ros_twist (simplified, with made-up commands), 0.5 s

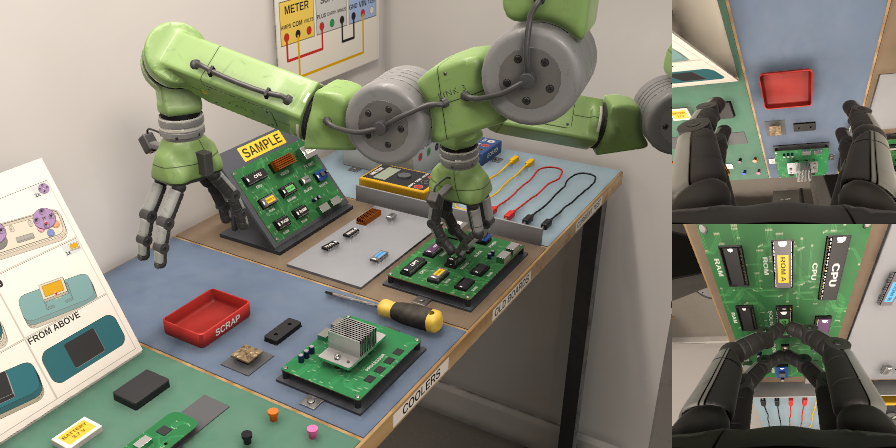R 333 -52 50, 2 -14 -99, 99 12 0, 0, tips 18 -6 147, 18 10 148, -18 5 146, -18 -5 146. L 530 330 150, 0 0 -100, 0 -100 0, 126, tips 18 74 147, 18 -74 147, -18 -74 147, -18 74 147. Base. Camera -306 954 647, 61 -67 -43, -75 -66 -3

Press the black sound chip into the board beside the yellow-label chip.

right_twist: {linear: {x: -0.002, y: -0.002, z: -0.025}, angular: {x: 0.00, y: 0.00, z: -0.01}}
right_gripper: {position: 0.000}
right_thumb: {thumb_x: 0.000, thumb_y: 0.000, thumb_z: 0.000}
right_index: {index_x: 0.000, index_y: 0.000, index_z: 0.000}
right_middle: {middle_x: 0.000, middle_y: 0.000, middle_z: 0.000}
right_ring: {ring_x: 0.000, ring_y: 0.000, ring_z: 0.000}
left_twist: {linear: {x: 0.000, y: 0.000, z: 0.000}, angular: {x: 0.00, y: 0.00, z: 0.00}}
left_gripper: {position: 0.126}
left_thumb: {thumb_x: 0.000, thumb_y: 0.000, thumb_z: 0.000}
left_index: {index_x: 0.000, index_y: 0.000, index_z: 0.000}
left_middle: {middle_x: 0.000, middle_y: 0.000, middle_z: 0.000}
left_ring: {ring_x: 0.000, ring_y: 0.000, ring_z: 0.000}
cmd_vel: {linear: {x: 0.000, y: 0.000}, angular: {z: 0.000}}
